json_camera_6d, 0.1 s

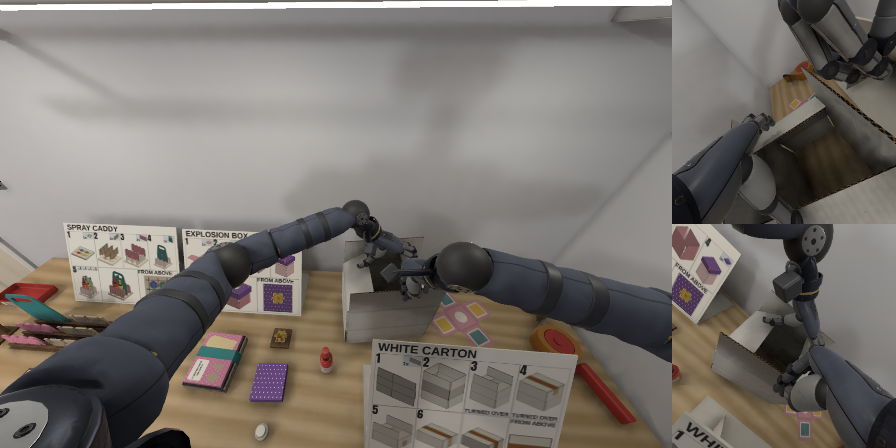R 168 170 523, 1 84 54, -6 -54 84, 0, tips 14 51 121, 22 47 124, 6 52 125, -13 51 121, -28 53 110. L 154 131 683, 0 78 62, -100 6 -8, 96, tips 15 36 106, 21 -130 107, 4 -131 108, -12 -131 105, -31 -125 83. Base. Camera 1566, 0 -78 -63
{"right": {"position": [0.168, 0.170, 0.523], "rotation": [-0.998, 0.040, -0.049, -0.063, -0.542, 0.838], "gripper": 0.000, "thumb": [0.014, 0.051, 0.121], "index": [0.022, 0.047, 0.124], "middle": [0.006, 0.052, 0.125], "ring": [-0.013, 0.051, 0.121], "little": [-0.028, 0.053, 0.110]}, "left": {"position": [0.154, 0.131, 0.683], "rotation": [0.100, 0.620, -0.778, -0.995, 0.063, -0.077], "gripper": 0.096, "thumb": [0.015, 0.036, 0.106], "index": [0.021, -0.130, 0.107], "middle": [0.004, -0.131, 0.108], "ring": [-0.012, -0.131, 0.105], "little": [-0.031, -0.125, 0.083]}, "base": [0.000, 0.000, 0.000]}

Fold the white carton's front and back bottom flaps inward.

{"right": {"position": [0.167, 0.171, 0.530], "rotation": [-0.998, 0.038, -0.051, -0.063, -0.498, 0.865], "gripper": 0.000, "thumb": [0.020, 0.076, 0.105], "index": [0.019, 0.031, 0.115], "middle": [0.005, 0.041, 0.120], "ring": [-0.013, 0.052, 0.121], "little": [-0.028, 0.053, 0.110]}, "left": {"position": [0.155, 0.151, 0.698], "rotation": [0.101, 0.621, -0.777, -0.995, 0.064, -0.078], "gripper": 0.096, "thumb": [0.014, 0.036, 0.107], "index": [0.021, -0.129, 0.108], "middle": [0.004, -0.131, 0.108], "ring": [-0.012, -0.131, 0.105], "little": [-0.031, -0.125, 0.083]}, "base": [0.000, 0.000, 0.000]}
